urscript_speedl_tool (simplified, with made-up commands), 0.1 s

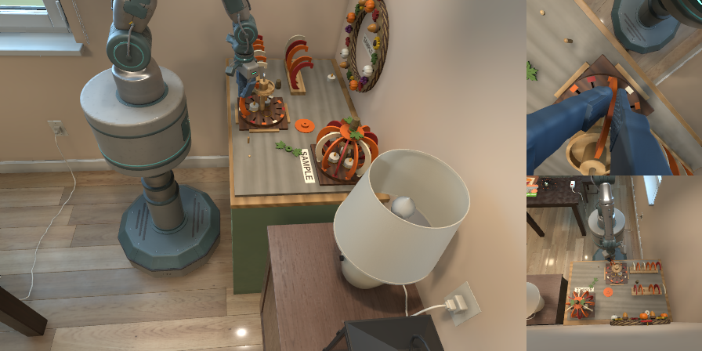R -26 784 1023, -1 100 1, -58 -1 81, 5. Base. Camera 1755, 5 77 63, 100 -6 0

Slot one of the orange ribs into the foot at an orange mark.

speedl(in_tool([-0.004, 0.005, 0.023, 0.00, 0.00, 0.00]), a=5)
rq_move(254)
set_base([0.000, 0.000, 0.00])
